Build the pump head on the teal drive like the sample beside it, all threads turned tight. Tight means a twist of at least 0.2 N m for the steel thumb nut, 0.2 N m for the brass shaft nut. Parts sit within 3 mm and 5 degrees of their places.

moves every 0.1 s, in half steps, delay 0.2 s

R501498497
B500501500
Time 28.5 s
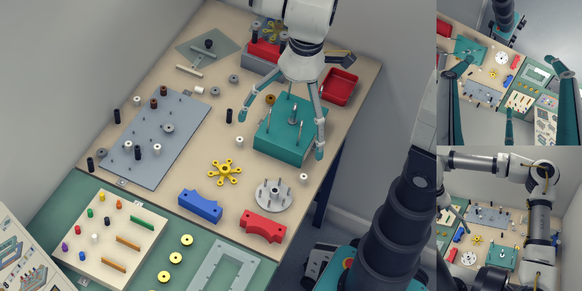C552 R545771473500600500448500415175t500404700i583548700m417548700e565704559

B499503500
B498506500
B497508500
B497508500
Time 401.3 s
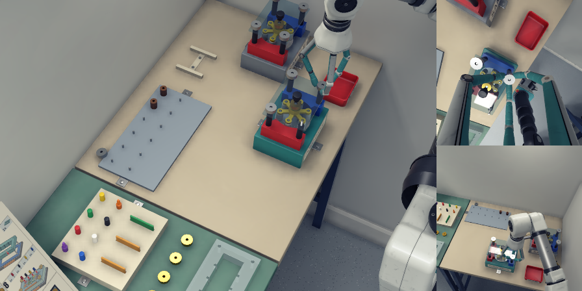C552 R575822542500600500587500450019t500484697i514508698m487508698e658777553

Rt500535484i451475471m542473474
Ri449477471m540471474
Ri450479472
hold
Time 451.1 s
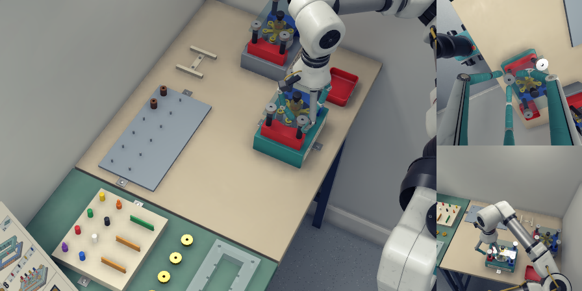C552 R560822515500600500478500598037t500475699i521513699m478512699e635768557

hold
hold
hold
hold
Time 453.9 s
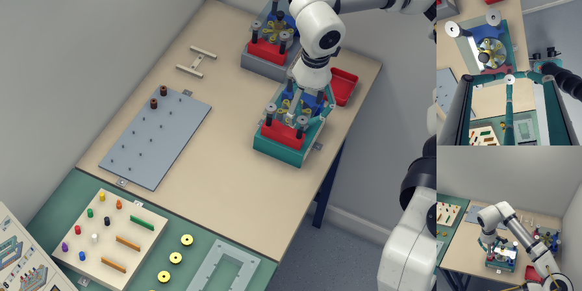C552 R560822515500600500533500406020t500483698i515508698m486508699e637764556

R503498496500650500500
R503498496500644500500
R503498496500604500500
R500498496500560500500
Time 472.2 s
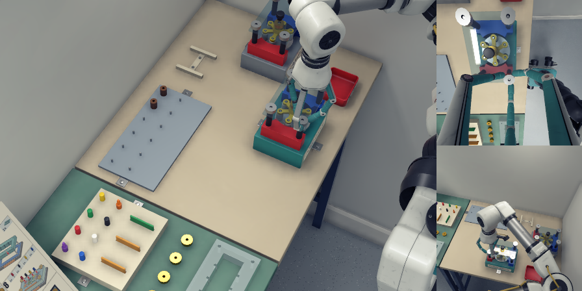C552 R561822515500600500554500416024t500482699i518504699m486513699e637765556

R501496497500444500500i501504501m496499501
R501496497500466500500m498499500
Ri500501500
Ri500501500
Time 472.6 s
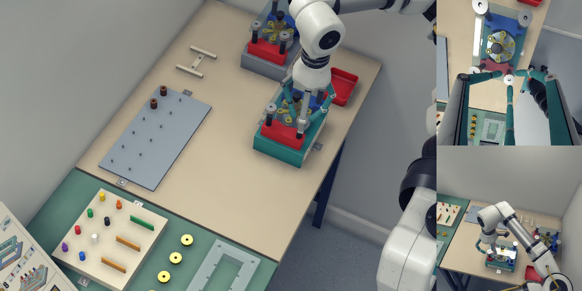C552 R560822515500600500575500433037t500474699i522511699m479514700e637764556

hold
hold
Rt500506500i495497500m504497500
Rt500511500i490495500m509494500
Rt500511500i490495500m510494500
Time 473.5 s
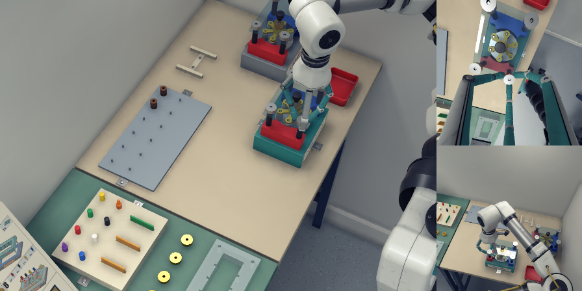C552 R560822515500600500578500438021t500483699i514508700m485508699e637765556

R503496496500554500500t500535484i456474473m543476475
R503496496500568500500t500536483i454473471m545475473
R503496496500552500500i452474470
Ri450477470m541471473
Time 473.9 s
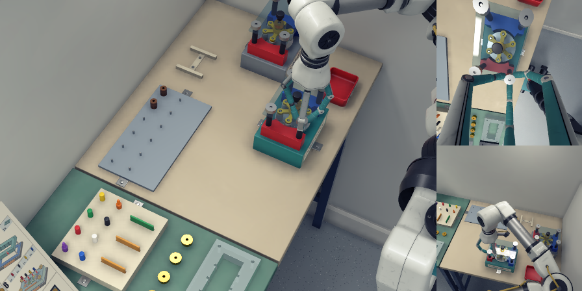C552 R560822515500600500568500427019t500485698i515506699m488509698e637765556

Ri451479472m541469473
hold
Ri450481472m541468473
R502496495502502499500
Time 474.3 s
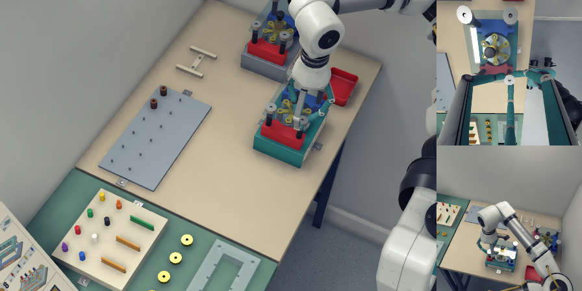C552 R560822515500600500555500416018t500485697i515504698m489511698e637765556

R502496495502512499500t500535484i449482472m540466473
R502496495500522500500
R502496495500520500500i449483471m539465473
Ri448484471
Ri448486471m539464472
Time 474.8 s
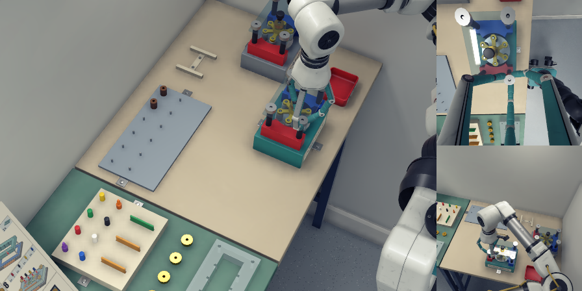C552 R560822515500600500550500414018t500485697i515504698m489511698e637764556

hold
Ri448487471m538462472
hold
R502496495501498502500t500518493i473490489m522482489
R500496496501492502500t500501500i500500501m501500500
R500496496500488500500t500499500i501501500m499500500
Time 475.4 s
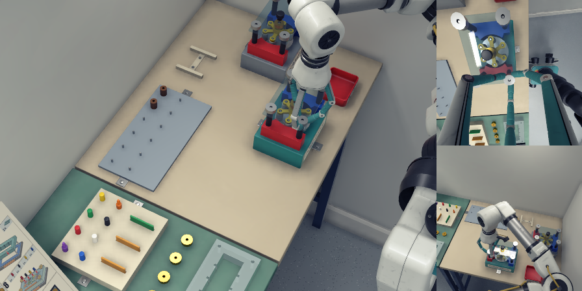C552 R561822515500600500546500411018t500485697i515503698m488511698e637765556

R501496497500484500500t500499500i501501500m498500500
R501496497500482500500t500499499i500501499m498500500
R501496497500482500500t500499500i501501500m498501500
R500496496500462500500t500494500i505506500m494501500e506500499
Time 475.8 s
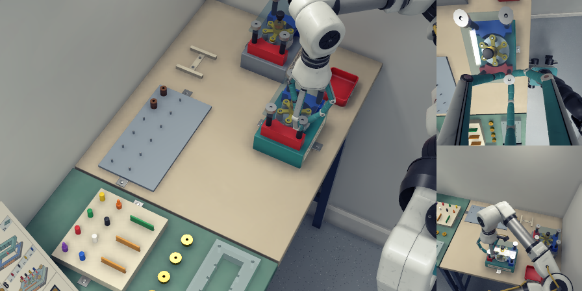C552 R560822515500600500551500414023t500482698i518504699m487513699e637765556

R500498496500424500500t500492501i504507500m494500500
R500498496500390500500t500495501i503506500m495500500
R501498497500370500500i501503501m497500501e504508500
R501498497500386500500m498500501
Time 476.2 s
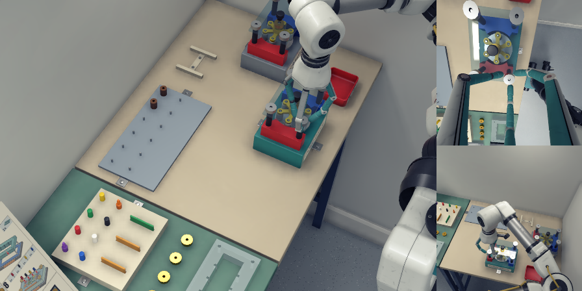C552 R560822515500600500568500426034t500476698i521509699m481513699e637765556

R501498497500426500500
R501498497501464502500m500499500
hold
hold
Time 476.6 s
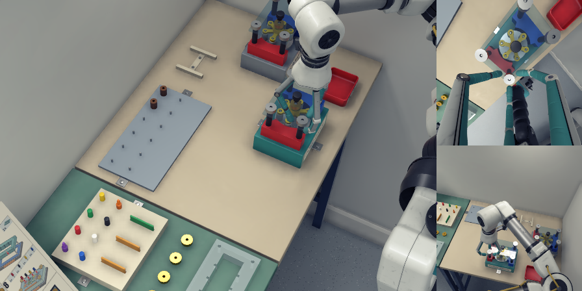C552 R560822515500600500598500480038t500475699i522512700m478513700e636765556

Rt500500501
Rt500501501i497499500m502498500
Rt500507500i492496500m507496500
Rt500512500i489494500m510494500
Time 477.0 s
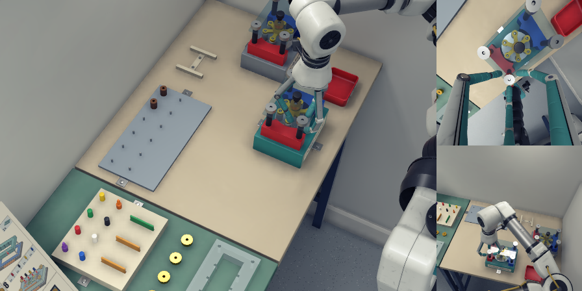C552 R560822515500600500599500485038t500475700i522512700m478513700e637766556

Rt500510497i488493496m512494496
Rt500522492i472484487m527485488
Rt500533485i459476476m541477477
R500496496500506500500i459477477m540477477
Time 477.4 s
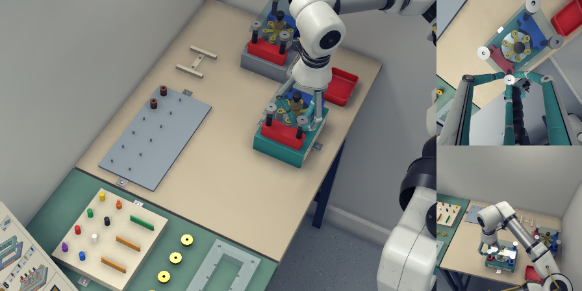C552 R560822515500600500599500485021t500483699i515508700m485508699e637766556

R502496495500536500500t500525490i467482483m534480483
R502496495500566500500t500526489i464481482m536479481
R502496495500564500500t500525490i466484483m533479483
Ri464486483m530478483
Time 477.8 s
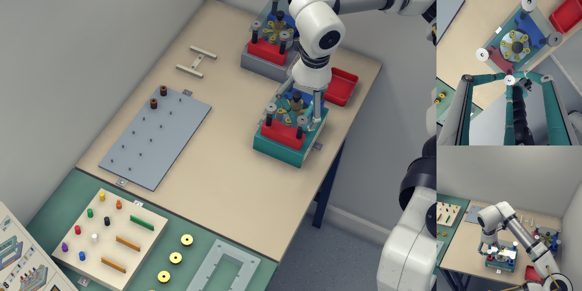C552 R560822515500600500597500475019t500485698i515506699m487509699e637766556

Rt500528488i457487479m532473480
Rt500532486i452486475m535469477
Rt500536483i447484471m539466473
Ri447485471m539465472
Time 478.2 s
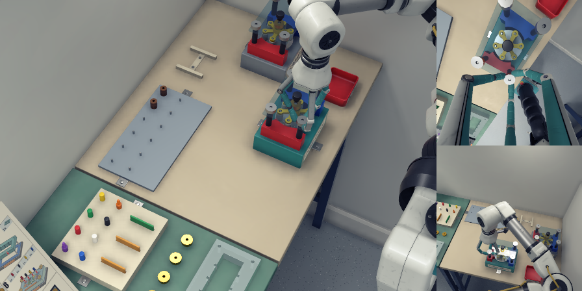C552 R560822515500600500589500454019t500485698i517503699m490512698e637766556

R503494496500506500500t500535484m538464473
R503494496500518500500i446487471
R503494496500522500500m538463472
Ri445488471m537462472
R503494496502510499500i445490471m537460472
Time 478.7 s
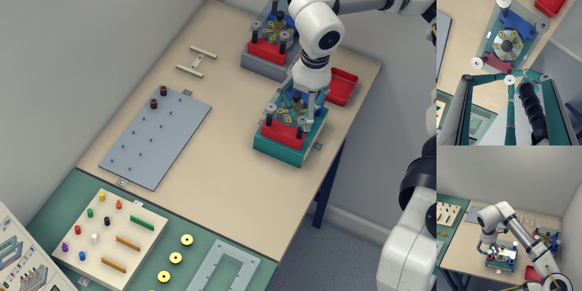C552 R560822515500600500587500451018t500485697i516502698m490512698e637766556

hold
Rt501535484i444492471m536458471
R503494496500502500500
Rt501526489i456489478m532470479
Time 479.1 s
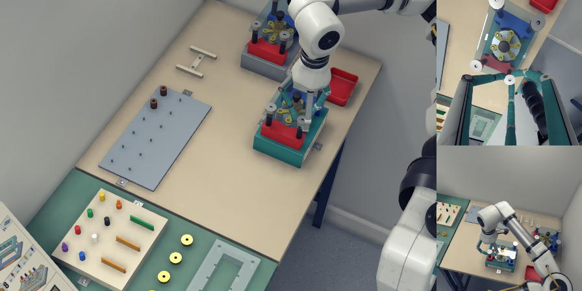C552 R560822515500600500584500445018t500486697i516502698m490512698e636765556

Rt500509497i485497495m510488495
Rt500499500i501500500m499500500
Rt500499500i501501500m499501500
Rt500499500i501502500m498501500
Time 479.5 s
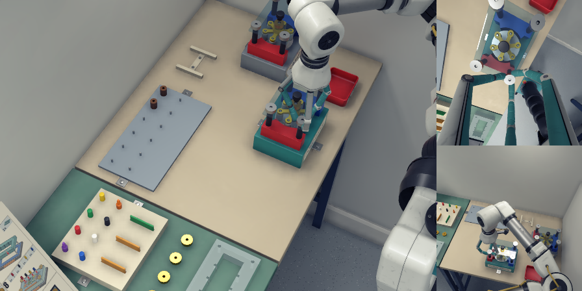C552 R560822515500600500583500445019t500485697i517502698m490513698e636765556

Rt500499500i501502500m498501500
Rt500495500i505505500m494502500
Rt500486501i509510501m487503501
R501498497t500481501i512512501m483505501
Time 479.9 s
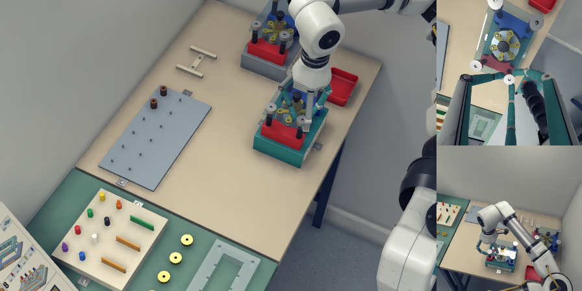C552 R560822515500600500583500445025t500482698i519503699m488514698e636765556

Rt500481501i513512500m482506500
Rt500483501i514511500m483507500
Rt500487500i512509500m486507500
Ri508506500m491504500
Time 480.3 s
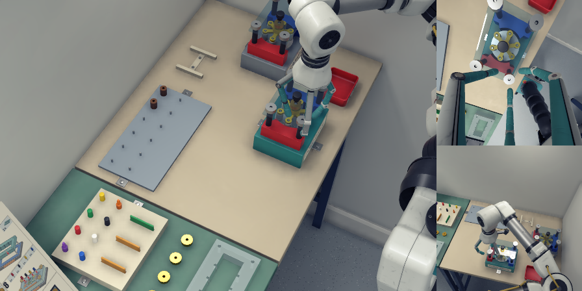C552 R560822515500600500583500444061t500462699i532516700m470519699e636765556

Rt500497500
hold
hold
hold
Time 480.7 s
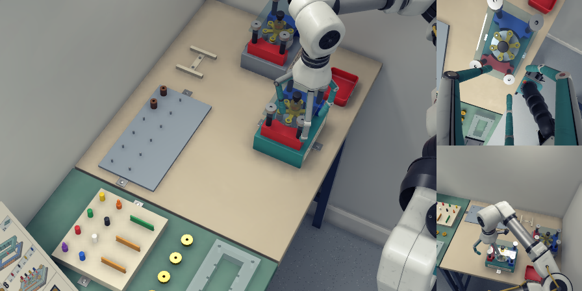C552 R561822515500600500583500444090t500448700i544525699m456525699e636765556

R501496497
R501494497
R501482497
R501466497e505488497
R499442503e504478495
R498422510
R497400524
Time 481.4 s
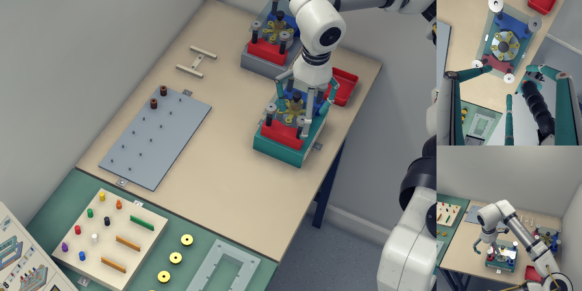C552 R560820515500600500583500444090t500448700i544525699m456525699e636765556

R497386533
R497386538
R498398535
R498420526e499474494
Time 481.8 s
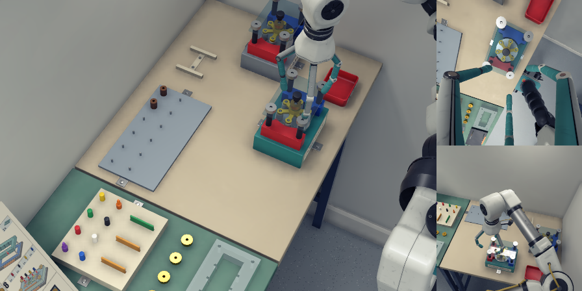C552 R560803519500600500583500444090t500448700i544525699m456525699e636760555

R499440519e503476494
R500462509e506482494
Re505492497
hold
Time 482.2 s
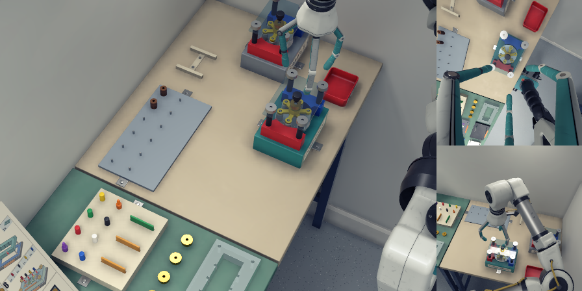C552 R560791524500600500583500444090t500448700i544525699m456525699e634755554

hold
R501498497
hold
hold
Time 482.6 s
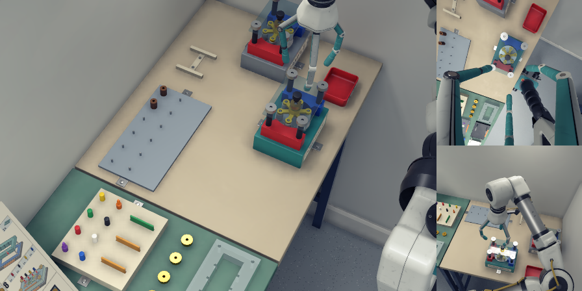C552 R560789524500600500583500445090t500448700i544525699m456525699e634753553

hold
hold
hold
hold
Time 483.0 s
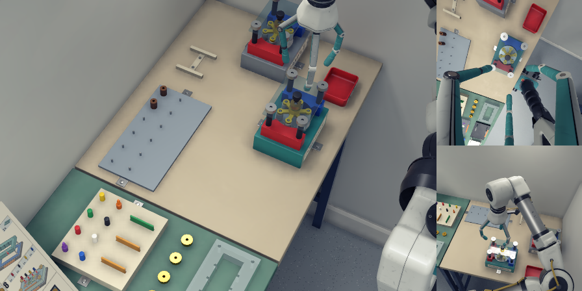C552 R560790525500600500583500444090t500448700i544525699m456525699e634753553

hold
hold
hold
hold
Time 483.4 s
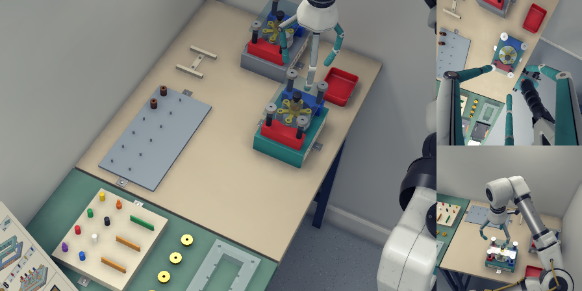C552 R560790525500600500583500444090t500448700i544525699m456525699e634753553

done
